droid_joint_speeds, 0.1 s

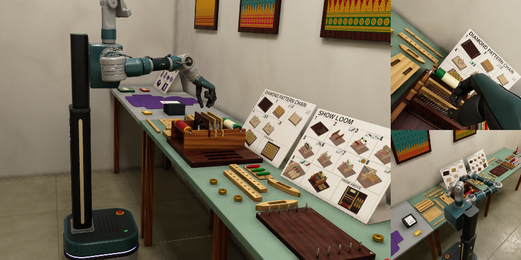R joints 89 102 -84 119 80 -56 19, 433 -417 1005, 4 -1 -100, 100 2 4, 14, tips 14 33 125, 23 61 126, 6 62 126, -10 41 59, -22 40 54. Torso joints 670. Base. Camera -195 -2113 1348, 32 92 -25, 95 -31 5

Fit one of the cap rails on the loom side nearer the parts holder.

[-0.14, -0.74, 0.03, -0.35, -0.35, -0.11, 0.44, 0.86, 0.000, 0.000, 0.000, 0.000, 0.000, 0.000, 0.000, 0.000, 0.000, 0.000, 0.000, 0.000, 0.000, 0.000, 0.000, 0.000, 0.000, 0.000, 0.00]
